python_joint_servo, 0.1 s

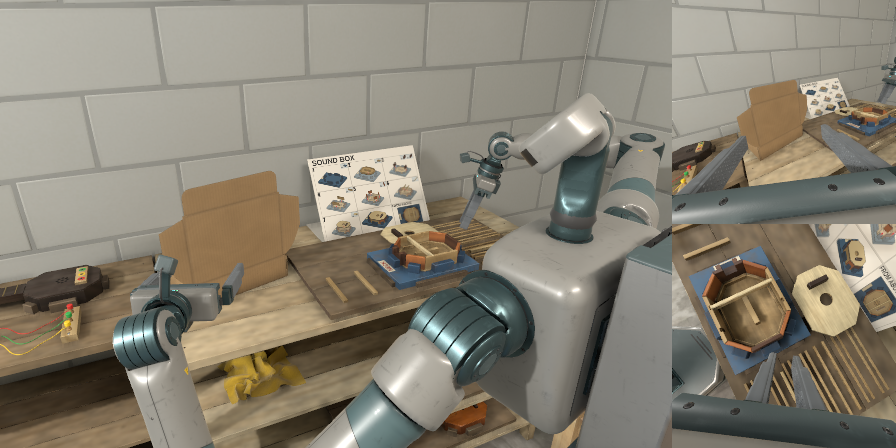R joints 123 73 -120 111 -80 71 -5, 564 -425 127, 24 19 -95, 64 -77 0, 28. L joints 13 45 44 124 -82 81 -14, 511 434 288, 77 -61 -17, -62 -79 3, 128. Torso joints 615. Base. Camera -262 704 737, 72 -55 -41, -61 -79 -2
right.servo_j([2.145, 1.277, -2.093, 1.933, -1.389, 1.233, -0.083])
right.gripper.move(0.028)
left.servo_j([0.221, 0.785, 0.765, 2.158, -1.435, 1.419, -0.249])
left.gripper.move(0.128)
torso.move(0.615)
base.move(0.000, 0.000, 0.000)

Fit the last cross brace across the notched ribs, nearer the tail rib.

right.servo_j([2.182, 1.264, -2.132, 1.856, -1.329, 1.344, -0.343])
left.servo_j([0.224, 0.789, 0.764, 2.158, -1.434, 1.419, -0.245])
torso.move(0.613)
